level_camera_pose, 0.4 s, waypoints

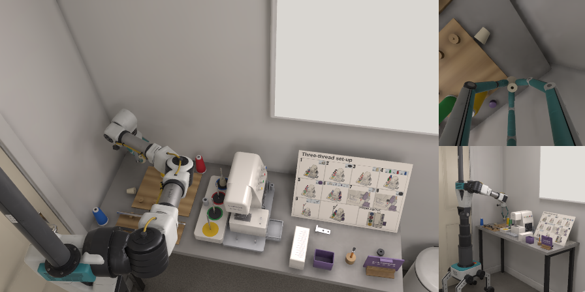R -491 1426 1139, -3 99 13, -13 -13 98, 18, tips 0 -15 198, 14 8 199, -14 7 199. Base. Camera 2281, -7 77 64, 100 9 0
R377857535497599513487487598018t500500500i500500500m500500500 B500500500

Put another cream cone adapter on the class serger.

R404839509496599512480488597003t500511497i483489493m517493494
